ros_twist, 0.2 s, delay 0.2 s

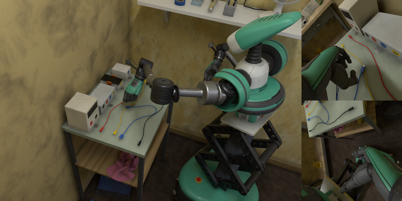R 258 -43 924, -72 64 -24, 55 32 -77, 96, tips 15 -12 123, 21 106 124, 4 106 125, -13 107 122, -28 104 102. L 504 390 870, 6 1 -100, 20 -98 0, 12, tips 17 -28 106, 17 -66 108, 6 -43 74, -10 -40 66, -21 -39 59. Base. Camera -314 1150 1901, 48 -55 -68, -71 -70 6

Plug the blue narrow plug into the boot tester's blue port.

right_twist: {linear: {x: 0.000, y: 0.000, z: 0.000}, angular: {x: 0.00, y: 0.00, z: 0.00}}
right_gripper: {position: 0.096}
right_thumb: {thumb_x: 0.000, thumb_y: 0.000, thumb_z: 0.000}
right_index: {index_x: 0.000, index_y: 0.000, index_z: 0.000}
right_middle: {middle_x: 0.000, middle_y: 0.000, middle_z: 0.000}
right_ring: {ring_x: 0.000, ring_y: 0.000, ring_z: 0.000}
right_little: {little_x: 0.000, little_y: 0.000, little_z: 0.000}
left_twist: {linear: {x: 0.007, y: 0.005, z: -0.050}, angular: {x: 0.00, y: 0.04, z: 1.04}}
left_gripper: {position: 0.012}
left_thumb: {thumb_x: 0.000, thumb_y: 0.000, thumb_z: 0.000}
left_index: {index_x: 0.000, index_y: 0.000, index_z: 0.000}
left_middle: {middle_x: 0.000, middle_y: 0.000, middle_z: 0.000}
left_ring: {ring_x: 0.000, ring_y: 0.000, ring_z: 0.000}
left_little: {little_x: 0.000, little_y: 0.000, little_z: 0.000}
cmd_vel: {linear: {x: 0.000, y: 0.000}, angular: {z: 0.00}}
